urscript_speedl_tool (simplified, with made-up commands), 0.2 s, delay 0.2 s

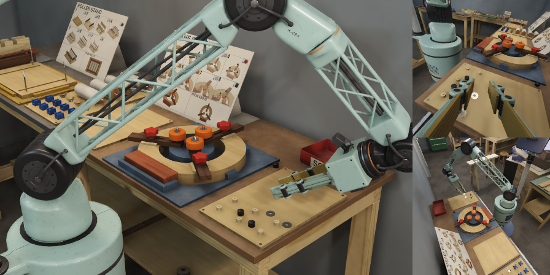R 199 743 1266, -73 54 42, 50 -1 87, 39. Camera 827, 0 43 90, 100 1 0

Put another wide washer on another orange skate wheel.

speedl(in_tool([-0.019, -0.007, -0.016, 0.03, -0.01, -0.02]), a=5)
rq_move(198)
